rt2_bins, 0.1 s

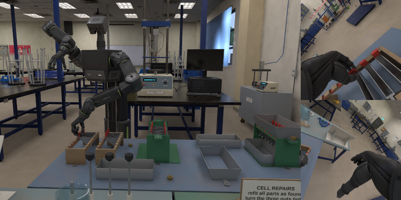R 410 -26 496, 0 0 -100, 100 0 0, 81, tips 13 -10 103, 18 89 104, 3 90 105, -11 90 102, -24 88 86. L 445 184 111, -7 12 -99, -51 85 14, 12, tips 13 -26 104, 20 -51 106, 5 -51 106, -8 -34 55, -18 -32 50. Base. Camera 1379 1298 562, -83 -53 -17, -54 84 1

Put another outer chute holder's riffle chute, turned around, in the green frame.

0 128 128 128 128 128 128 0 128 128 128 128 128 128 128 128 128 128 128 128 128 128 128 128 128 128 128 128 128 244 128 126 129 128 130 128 128 130 128 128 128 128 128 128 128 128 128 128
